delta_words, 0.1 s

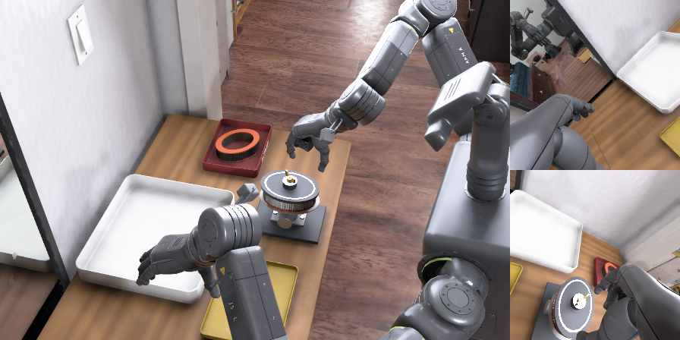R 104 913 1004, -1 100 0, -82 -1 57, 40, tips 15 9 125, 15 84 126, 6 43 74, -10 40 66, -22 39 60. L -133 840 622, 0 100 0, 91 0 -42, 96, tips 15 12 123, 21 -106 124, 4 -106 125, -13 -107 122, -28 -104 102. Base. Camera 1153, -1 68 73, 100 1 0

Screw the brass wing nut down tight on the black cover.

R right 10 up 10 near 9 tipaway 0 close 1t500500500i500500500m500500500r500500500l500500500 L right 0 B500500500
